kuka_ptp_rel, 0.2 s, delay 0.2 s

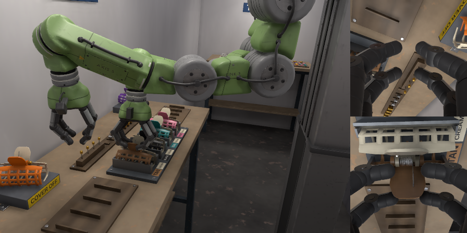R joints -44 9 45 52 142 125 1, 435 171 932, 0 13 -99, -100 0 0, 26, tips 18 -21 130, 18 21 131, -18 20 130, -18 -20 130. L joints 20 2 71 39 127 152 -59, 529 317 1021, 1 -18 -98, 93 35 -6, 15, tips 19 15 146, 18 -16 147, -18 -16 147, -18 16 147. Torso joints 788. Base. Camera 127 899 1333, 23 -91 -35, -96 -26 4

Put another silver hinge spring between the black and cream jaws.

R: PTP_REL {A1 1.89, A2 0.84, A3 2.33, A4 -1.91, A5 -2.87, A6 3.59, A7 -4.22}
R: GRIP(26.2)
L: PTP_REL {A1 -0.05, A2 0.10, A3 -0.09, A4 -0.03, A5 0.00, A6 -0.03, A7 0.07}
L: GRIP(15.1)
